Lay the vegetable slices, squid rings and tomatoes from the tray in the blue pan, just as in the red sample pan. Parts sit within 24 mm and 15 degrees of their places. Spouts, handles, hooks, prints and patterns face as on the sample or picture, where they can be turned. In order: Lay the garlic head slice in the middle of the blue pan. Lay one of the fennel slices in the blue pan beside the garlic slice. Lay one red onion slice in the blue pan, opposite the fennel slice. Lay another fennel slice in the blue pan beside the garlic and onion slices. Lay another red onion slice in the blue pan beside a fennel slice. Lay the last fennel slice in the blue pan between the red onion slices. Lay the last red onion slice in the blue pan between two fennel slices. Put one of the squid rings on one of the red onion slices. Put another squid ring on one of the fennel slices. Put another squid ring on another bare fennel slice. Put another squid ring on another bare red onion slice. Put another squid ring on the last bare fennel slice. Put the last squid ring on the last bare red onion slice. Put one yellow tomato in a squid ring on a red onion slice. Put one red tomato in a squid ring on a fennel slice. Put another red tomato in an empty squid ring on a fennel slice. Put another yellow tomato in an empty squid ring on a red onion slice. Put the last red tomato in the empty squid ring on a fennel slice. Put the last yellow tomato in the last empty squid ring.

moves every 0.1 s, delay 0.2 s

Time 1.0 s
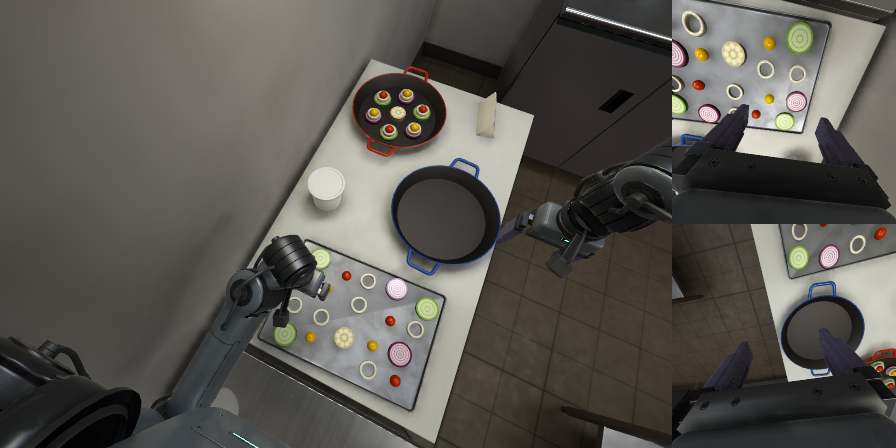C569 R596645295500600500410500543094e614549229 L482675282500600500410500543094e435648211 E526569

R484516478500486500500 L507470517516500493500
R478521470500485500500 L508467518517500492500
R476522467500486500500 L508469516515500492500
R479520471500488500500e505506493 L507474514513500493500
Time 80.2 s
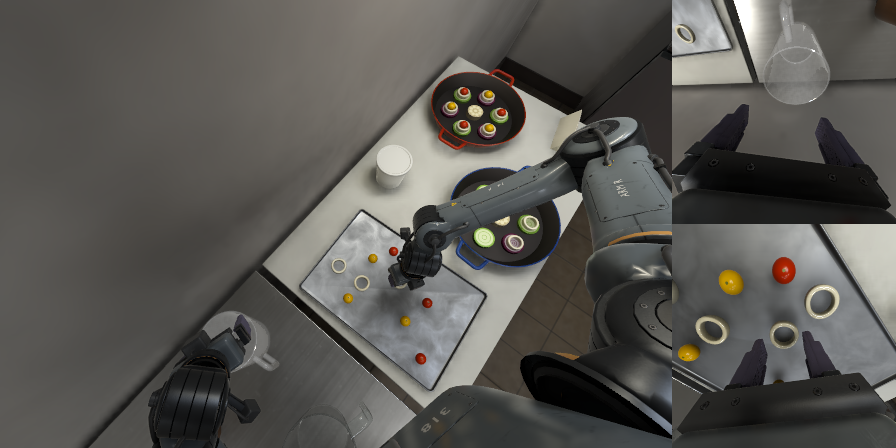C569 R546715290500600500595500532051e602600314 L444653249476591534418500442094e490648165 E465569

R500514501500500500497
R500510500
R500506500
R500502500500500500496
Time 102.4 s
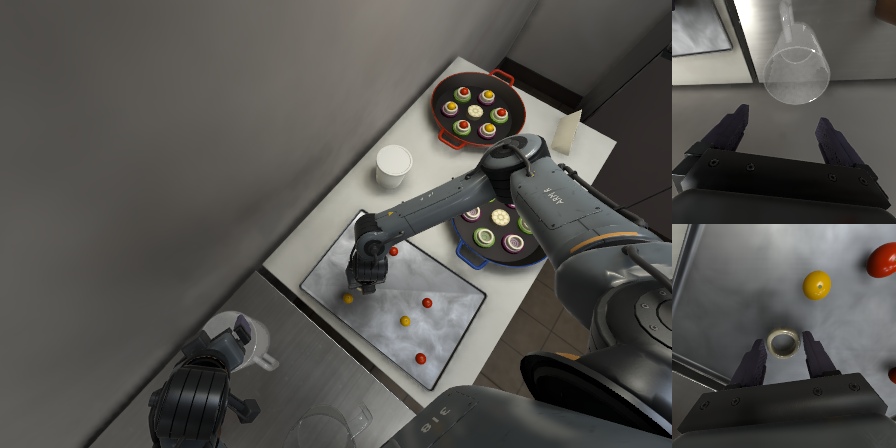C569 R518721288500600500598500518052e576612316 L444653249476591534418500442094e490648165 E465569

R500501500500500501496
hold
R500500500500500500497
hold
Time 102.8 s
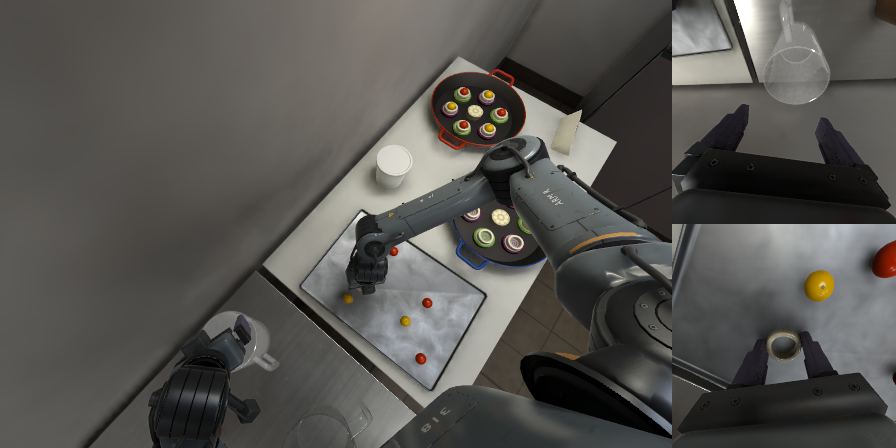C569 R518722288499600500598501518048e576612316 L444653249476591534418500442094e490648165 E465569

R500500500500500500497
hold
hold
hold
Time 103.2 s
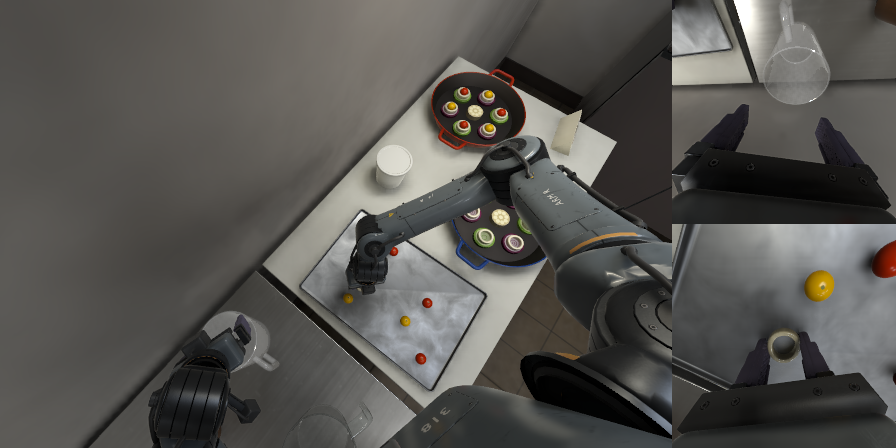C569 R518722288500600500598500518043e576612316 L444653249476591534418500442094e490648165 E465569

R501488500
R504475502
R516468510
R531468516
R543478522e543469503
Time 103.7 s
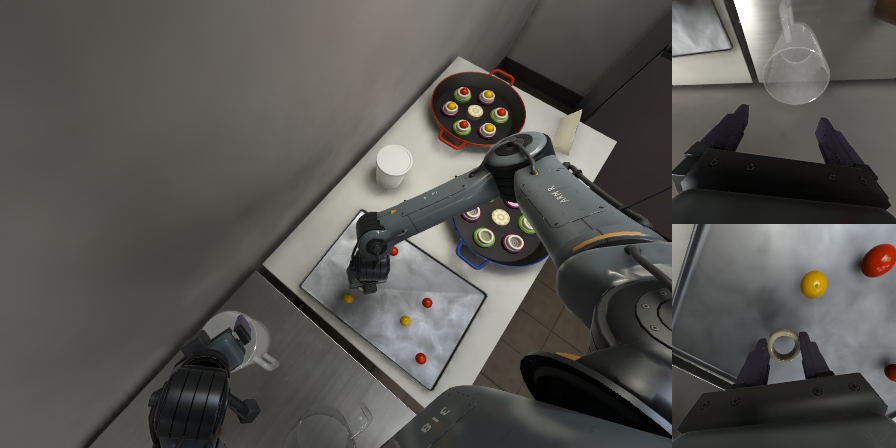C569 R520714288499600500598501518043e581607318 L444653249476591534418500442094e490648165 E465569

R547490524e546472497
R548497525
R550499525
R550500526
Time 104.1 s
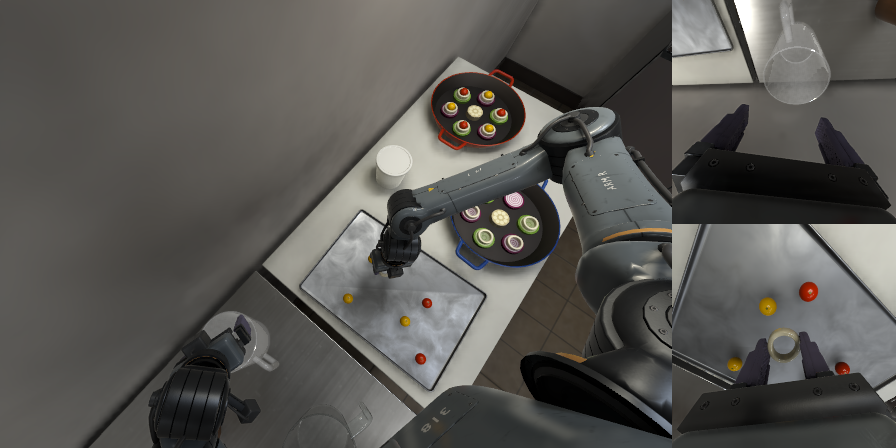C569 R538707298499600500598501518043e602595317 L444654249476591534418500442094e490648165 E465569

R550501525
R550501525
R549500526
R549499526
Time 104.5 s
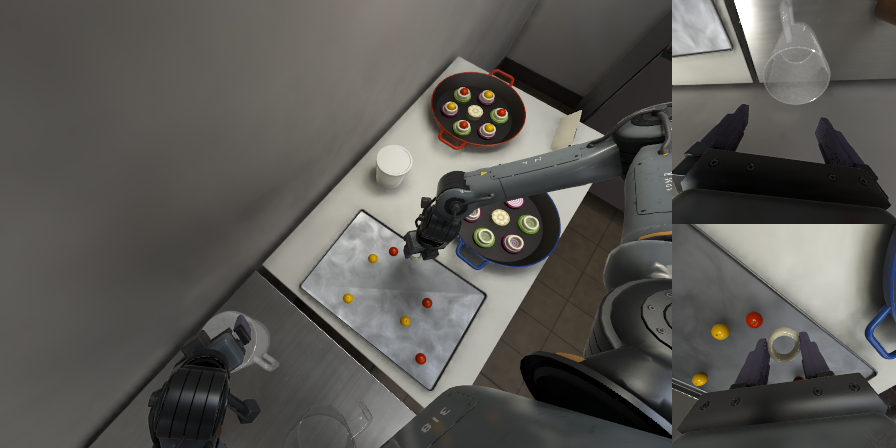C569 R561706309500600500598500518043e619585309 L444653249476591534418500442094e490648165 E465569

R549500525
R550500525
R549500526
R550500526
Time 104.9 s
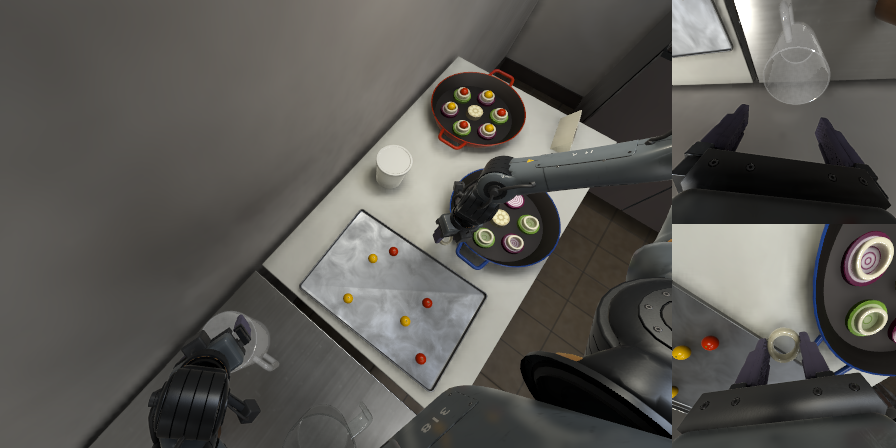C569 R583706321499600500598501518043e628578302 L444653249476591534418500442094e490648165 E465569

R549500525
R549500525
R549500526
R549500525
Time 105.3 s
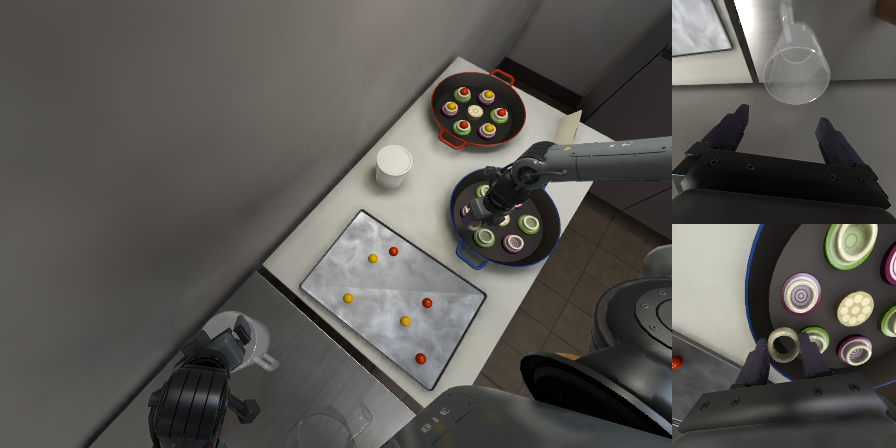C569 R605706332499600500598501518043e632575299 L444653249476591534418500442094e490648165 E465569

R549500526
R549501526
R548501524
R540504520e488511511
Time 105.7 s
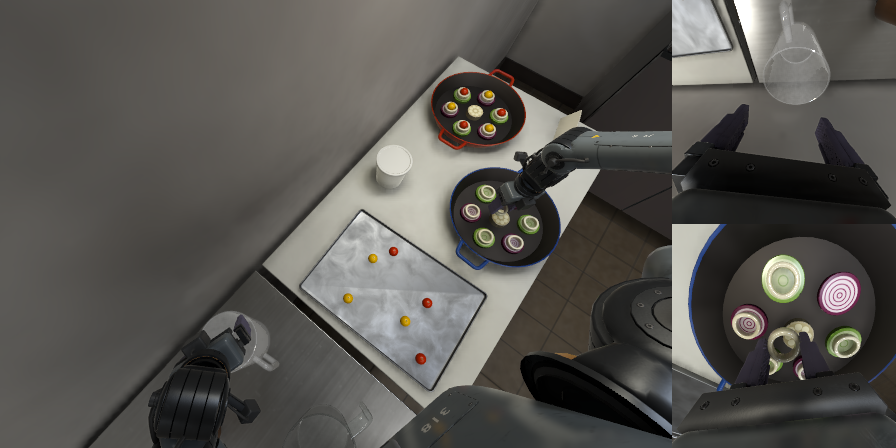C569 R627706344499600500598501518043e631577300 L444653249476591534418500442094e490648165 E465569

R530506516e487513511
R515504510
R506502501500500499500
hold
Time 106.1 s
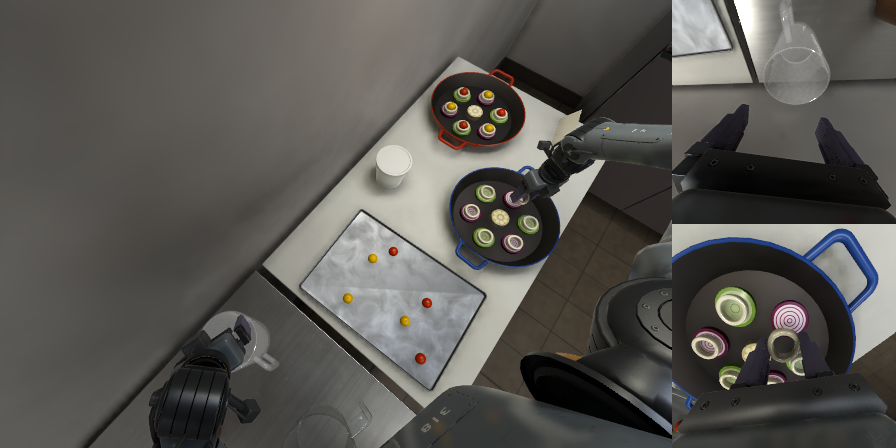C569 R642708352499600500598501518043e626582303 L444653249476591534418500442094e490648165 E465569

hold
R500510506
R499520511
R497522507
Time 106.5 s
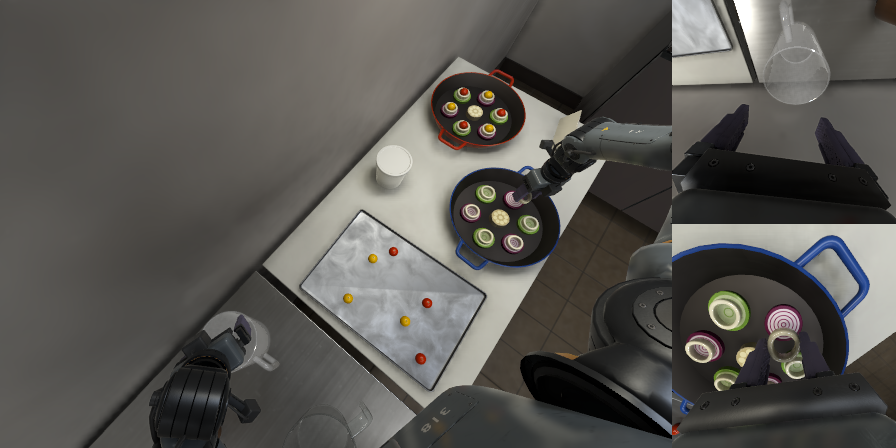C569 R643709353500600500598500518043e625584304 L444654249476591534418500442094e490648165 E465569

R500517502
R501511500
R500506500500500500509
R500503500
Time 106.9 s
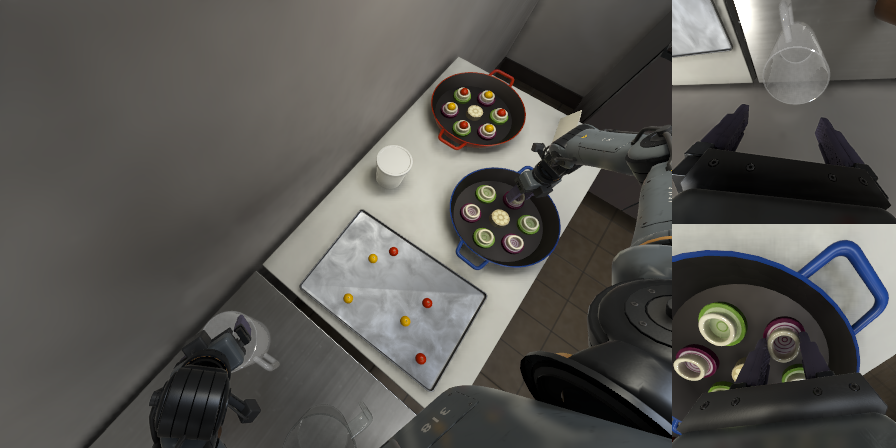C569 R643718355500600500598500519043e619592306 L444654249476591534418500442094e490648165 E465569

hold
hold
hold
hold
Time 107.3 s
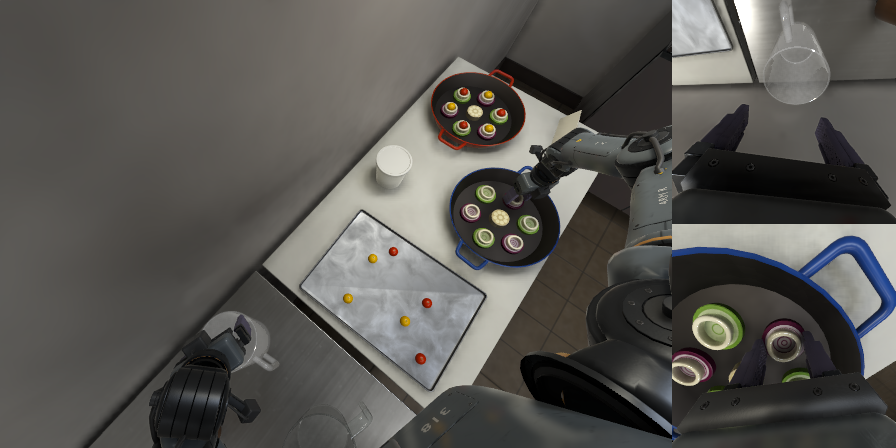C569 R642719355500600500598500518052e619593306 L444654249476591534418500442094e490648165 E465569

R499488499
R496477496
R485474485
R471479472500500500482
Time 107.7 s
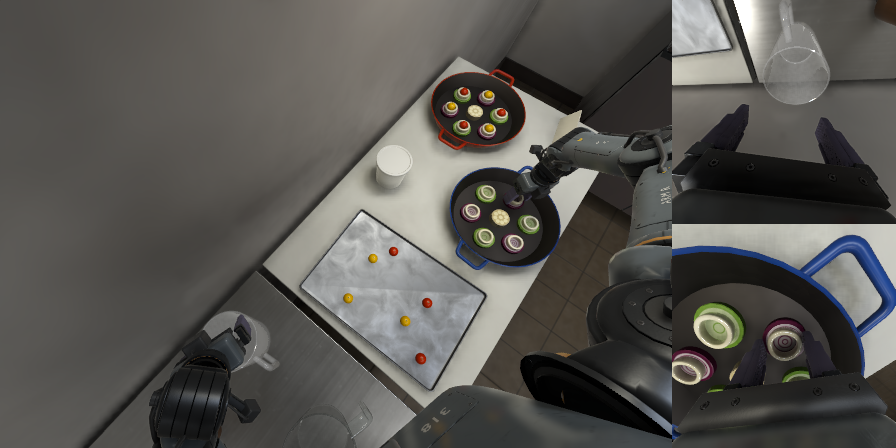C569 R642715355500600500598500518052e622587305 L444654249476591534418500442094e490648165 E465569

R464487465
R463494463
R461499463
R462500463
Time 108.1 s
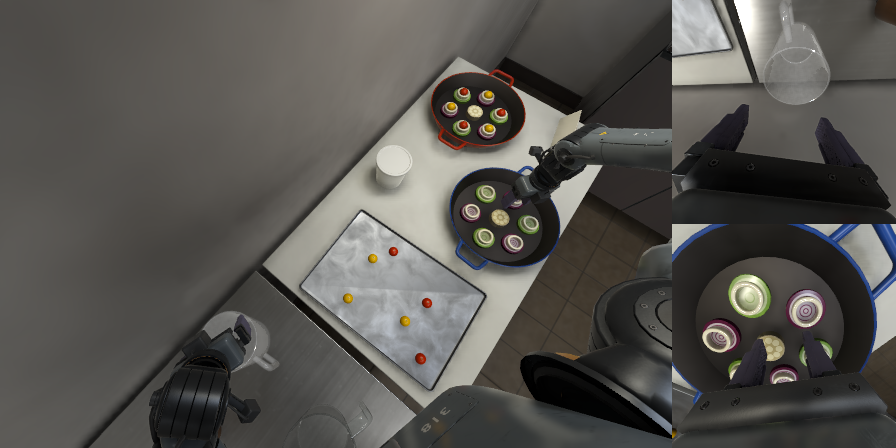C569 R630707343500600501598499518052e632575298 L444654249476591534418500442094e490648165 E465569

R462501463
R462501463
R462500463
R463500463
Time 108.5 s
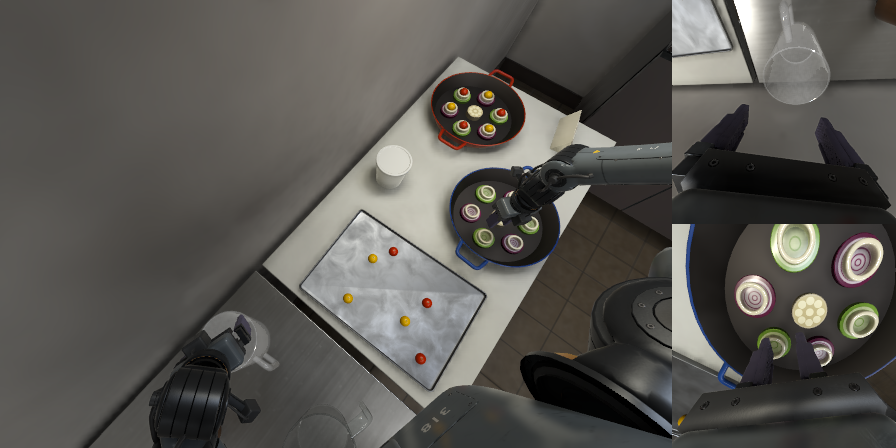C569 R613707326500600500598500518034e635572296 L444654249476591534418500442094e490648165 E465569

R462500463
R462500463
R463501463
R462501463
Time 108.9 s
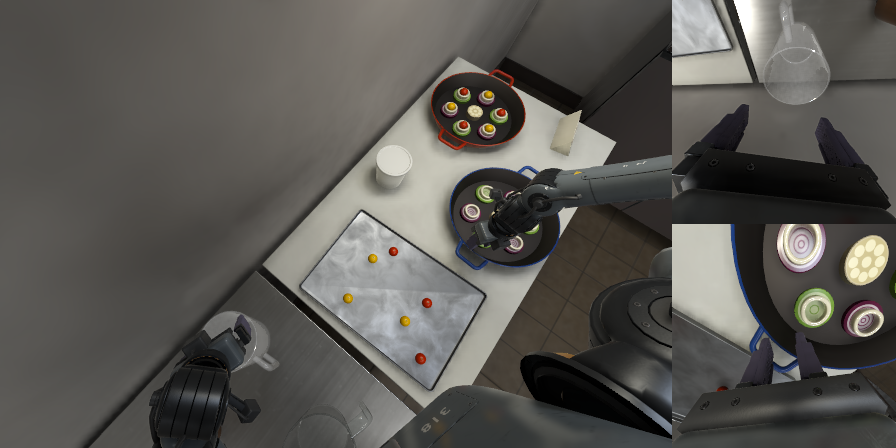C569 R596707310500600500598500518034e634574297 L444654249476591534418500442094e490648165 E465569

R462500462
R463500463e484518514
R463500463e479521517
R462500464
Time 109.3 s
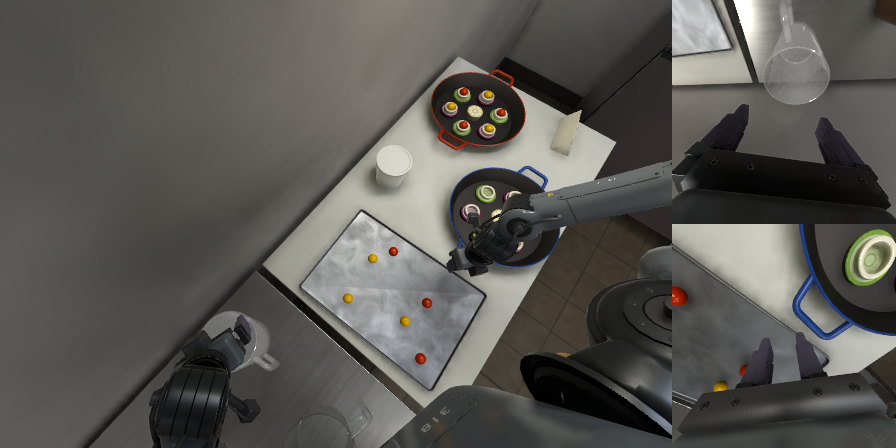C569 R579707293500600500598500518034e629581301 L444654249476591534418500442094e490648165 E465569

R463500463
R462501463
R462503464
R464506464
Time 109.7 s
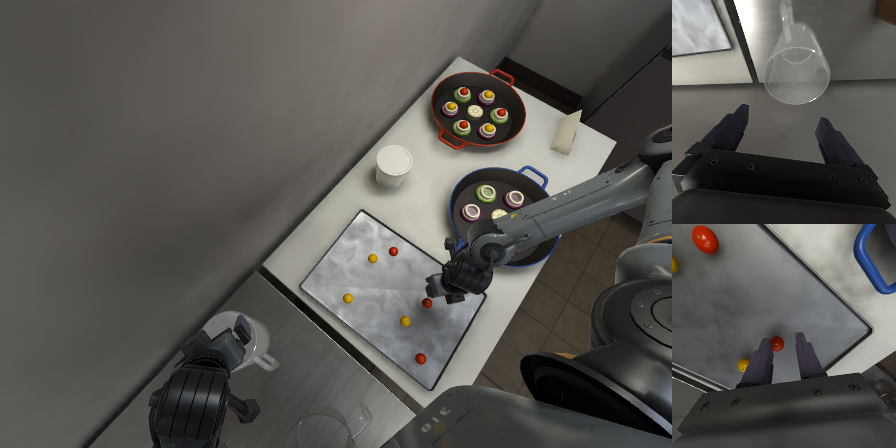C569 R563707276500600500598500518034e616593308 L444653249476591534418500442094e490648165 E465569

R472512472
R481515481
R491510490
hold
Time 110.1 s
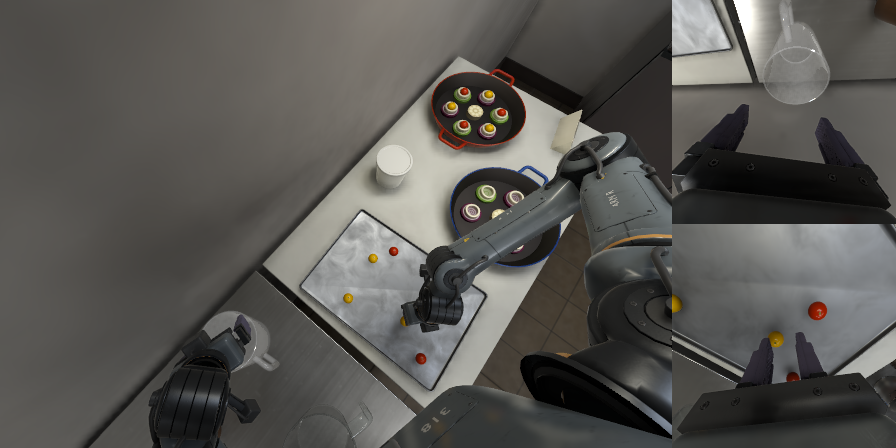C569 R549711263500600500598500518034e601608310 L444653249476591534418500442094e490648165 E465569

hold
R500500501
hold
hold
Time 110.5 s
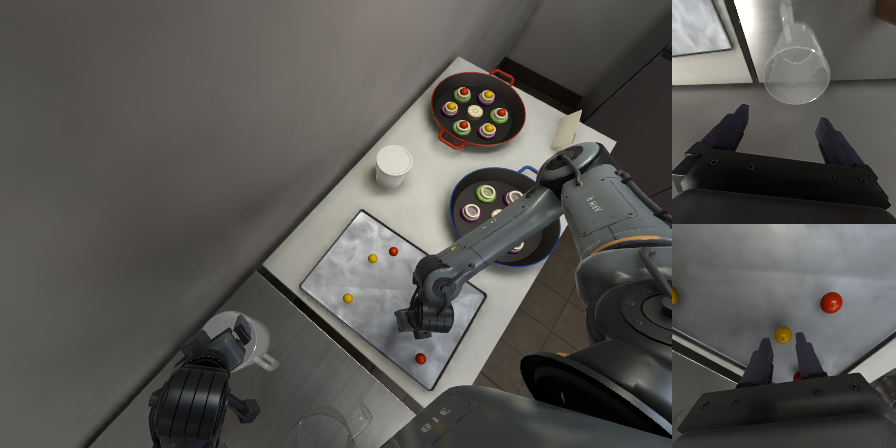C569 R547713261500600500598500518034e600609310 L444653249476591534418500442094e490648165 E465569

R499507501
R499513501
R499513500
R500511499500500500497
R500508499500500500496e495502501
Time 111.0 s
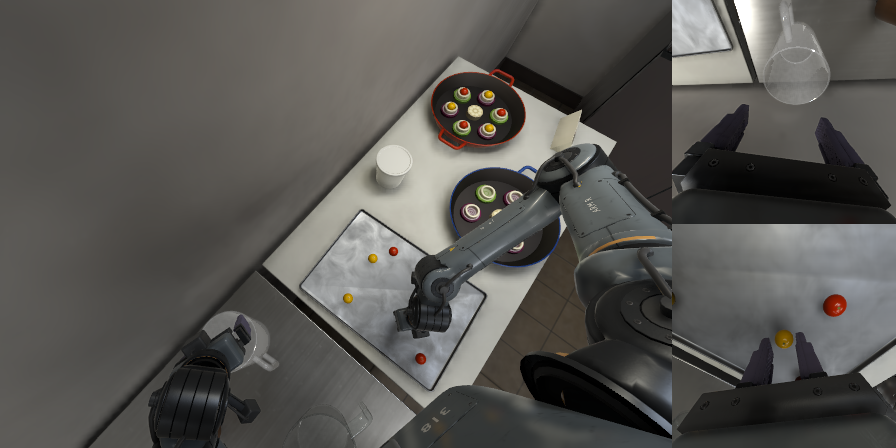C569 R547716262500600500598500518034e599611310 L444653249476591534418500442094e490648165 E465569

R500505500
R499502501
hold
R501500500500500500497
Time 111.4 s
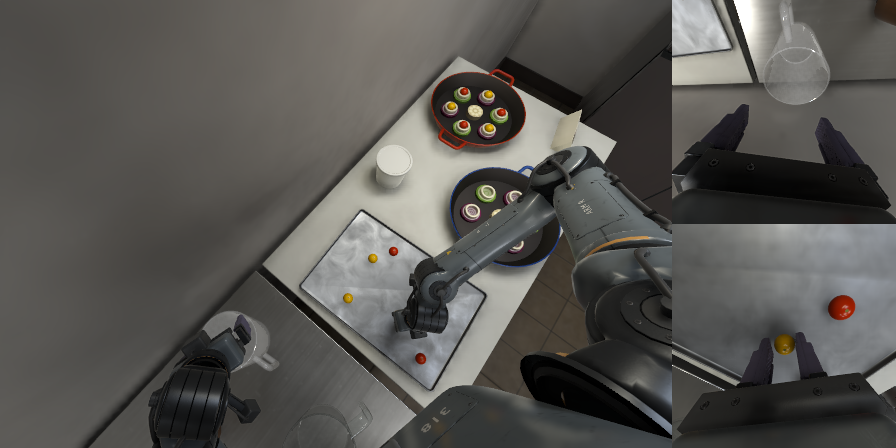C569 R547719262500600500598500518032e597612310 L444653249476591534418500442094e490648165 E465569

hold
hold
hold
R500488500
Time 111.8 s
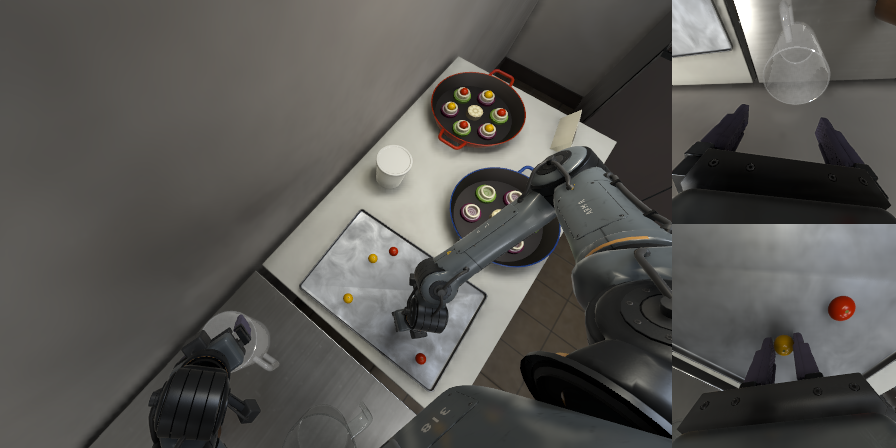C569 R547719261500600500598500518028e597612310 L444653249476591534418500442094e490648165 E465569

R504476502
R516469510
R530468519
R540478525
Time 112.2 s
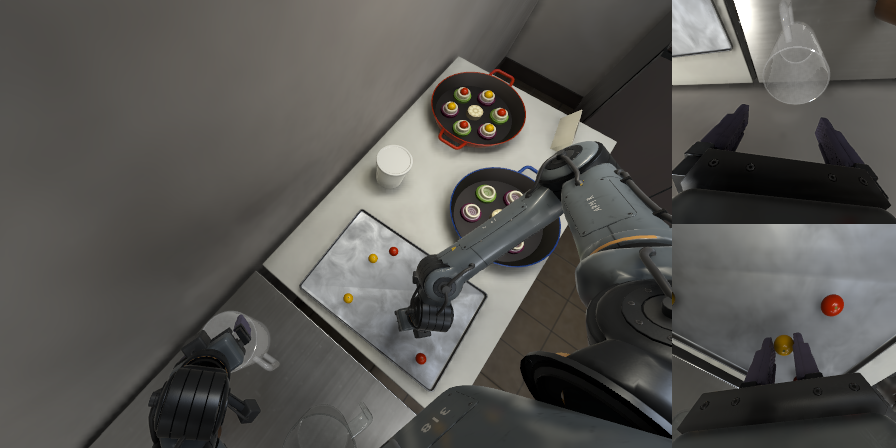C569 R550711263500600500598500518028e603606311 L444653249476591534418500442094e490648165 E465569

R544490527
R546496527
R547499528
R548500529
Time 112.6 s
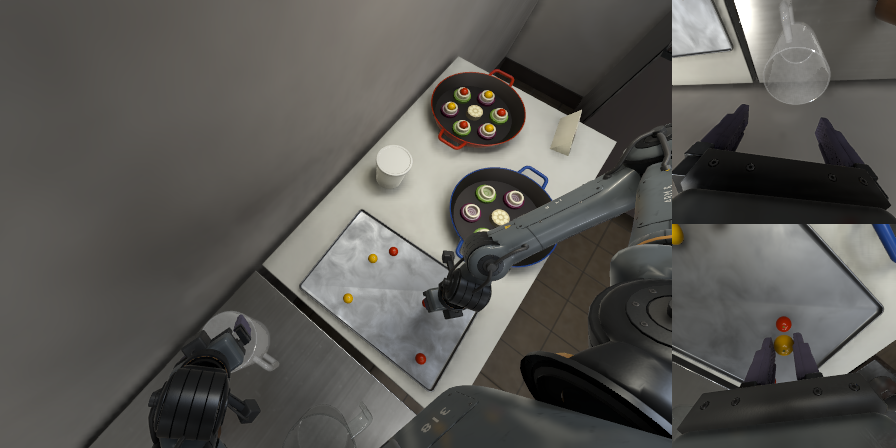C569 R569704275500600500598500518028e624587304 L444653249476591534418500442094e490648165 E465569

R547500529
R547500529
R547500529
R547500529
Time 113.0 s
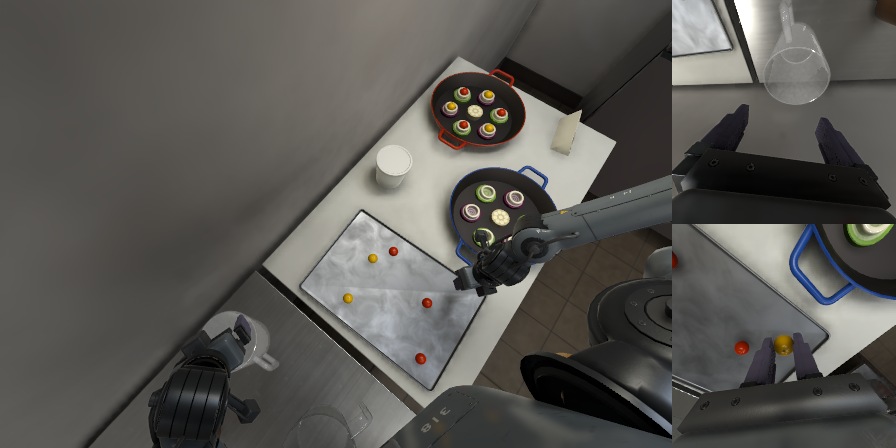C569 R590704288500600500598500518028e636573295 L444653249476591534418500442094e490648165 E465569

R547500529
R547500528
R547500528e506492491
R546500529e504497494
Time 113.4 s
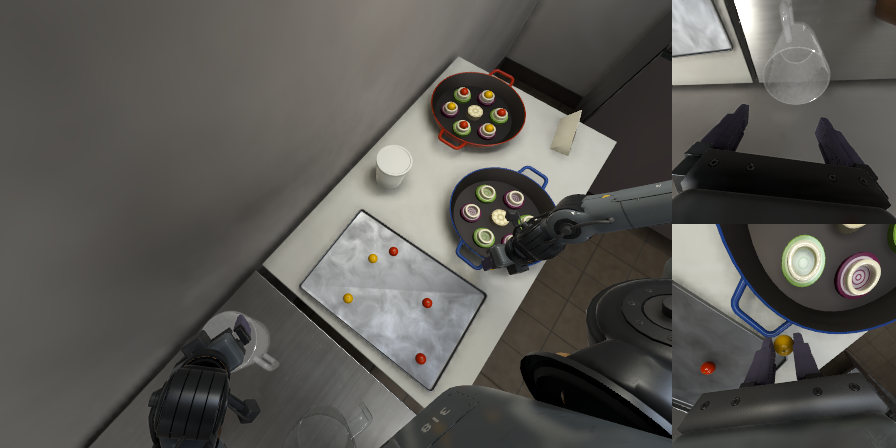C569 R611704301500600500598500518028e639565289 L444653249476591534418500442094e490648165 E465569

R546501528e502499497
R539504523
R528506517
R515505509
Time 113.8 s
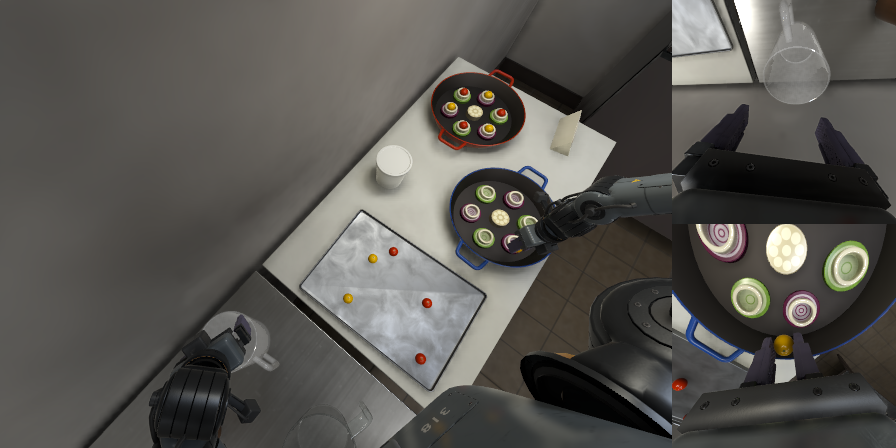C569 R630705313500600500598500518028e640565288 L444654249476591534418500442094e490648165 E465569

hold
R500500500
hold
R500501501
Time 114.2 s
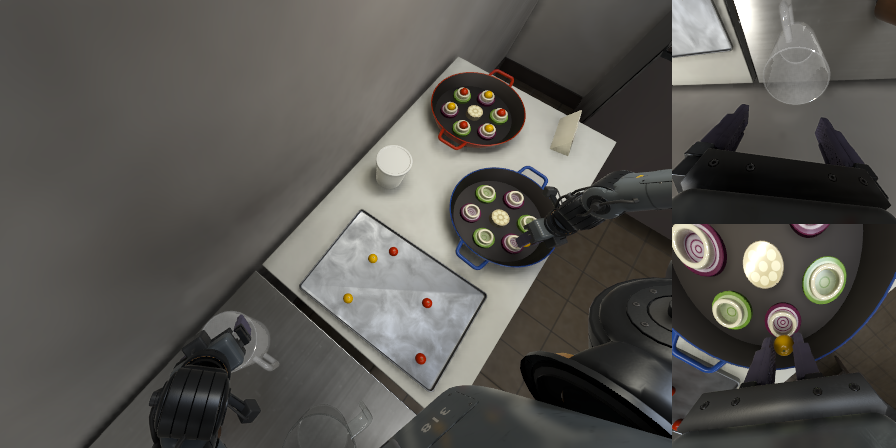C569 R634706315500600500598500518028e640566289 L444653249476591534418500442094e490648165 E465569

R499510506
R498518510
R497519508500499500500
R500515503
R501510500
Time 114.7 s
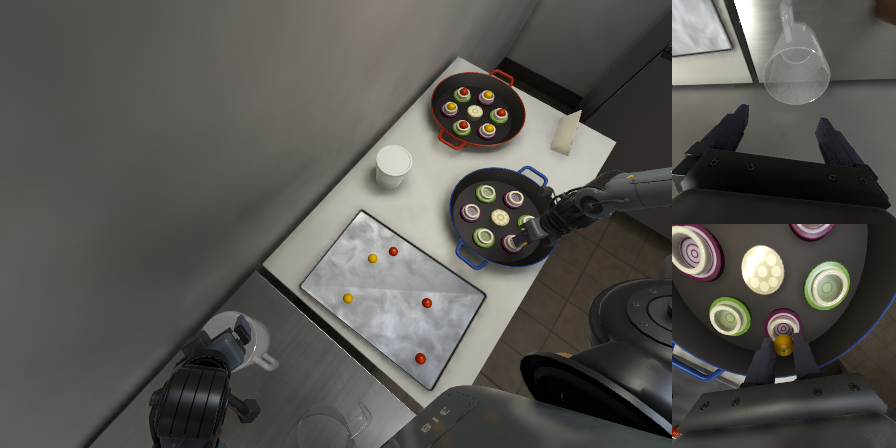C569 R634712318500600500598500519028e637571293 L444653249476591534418500442094e490648165 E465569

R500506500500500500506
hold
hold
hold
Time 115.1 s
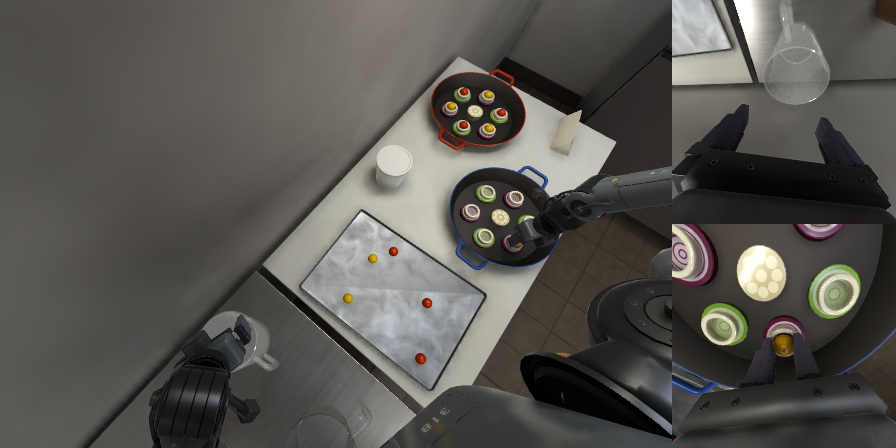C569 R634716318500600500598500519028e635574295 L444653249476591534418500442094e490648165 E465569

hold
hold
hold
hold
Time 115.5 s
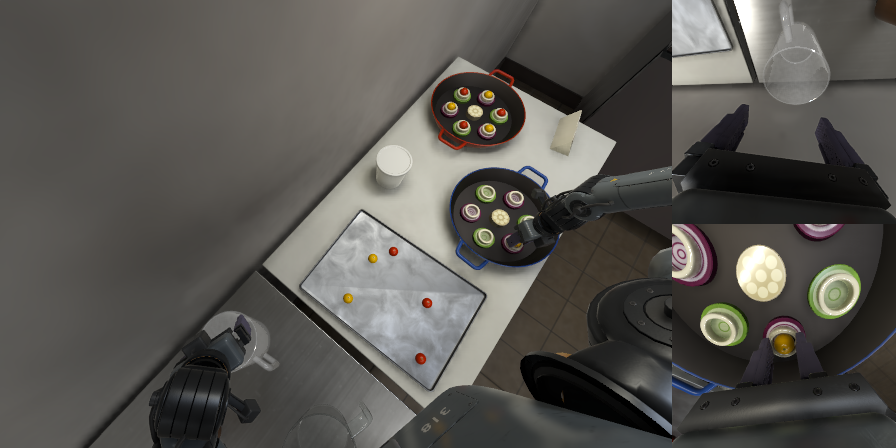C569 R634716318500600500598500519034e635574295 L444653249476591534418500442094e490648165 E465569

R497489497
R493480493
R483481481
R470488469
R463494463
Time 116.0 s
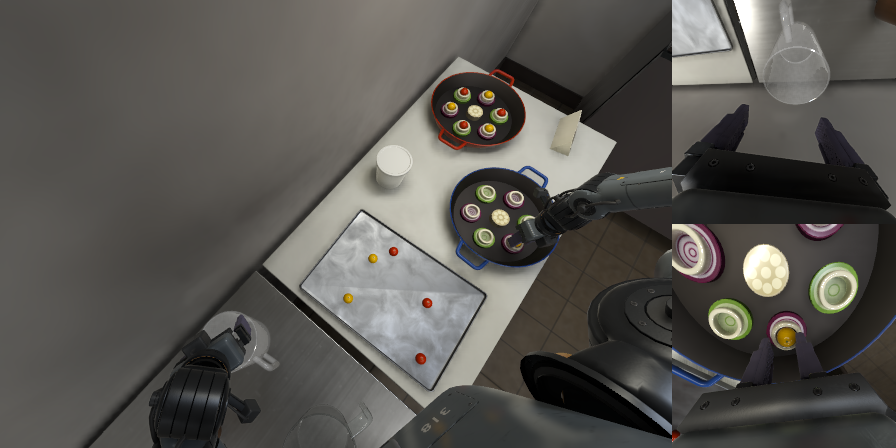C569 R632710316500600500598500519034e638568291 L444653249476591534418500442094e490648165 E465569

R463497463500501500500
R463500462
R463501461
R462500462
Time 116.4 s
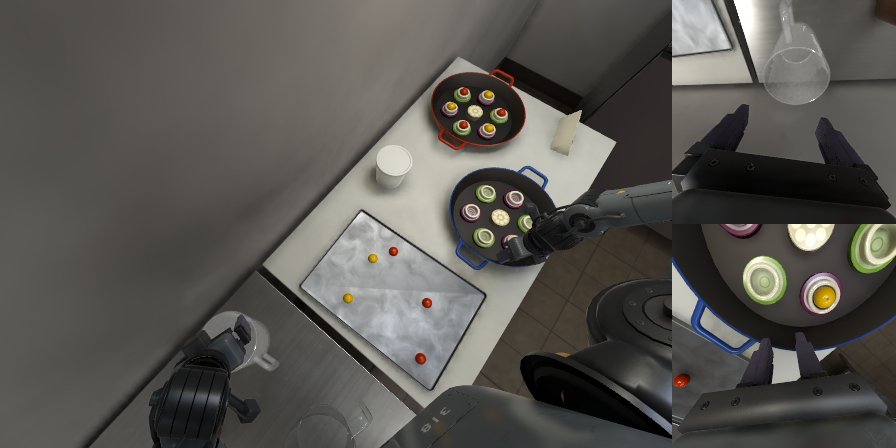C569 R616707300500600500598500518034e639567290 L444653249476591534418500442094e490648165 E465569

R463500462
R463500462
R463500462
R464500462
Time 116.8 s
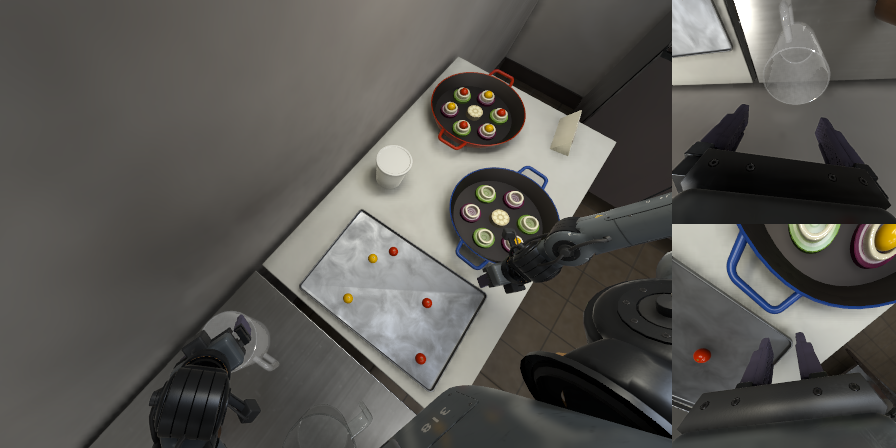C569 R599707283500600500598500518034e636572293 L444653249476591534418500442094e490648165 E465569

R463501462e482529517
R463501462e478533517
R463500464e475536515
R464500461
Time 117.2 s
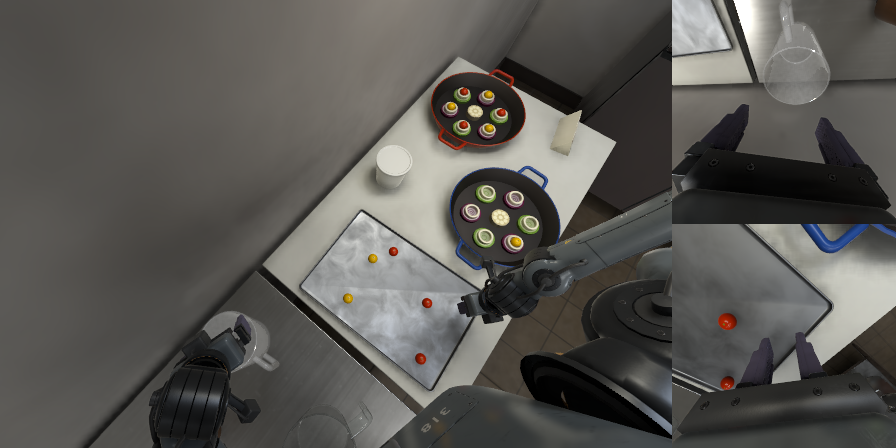C569 R583708266500600500598500518034e629585300 L444654249476591534418500442094e490648165 E465569

R463501462
R463503462
R465506464
R472511472
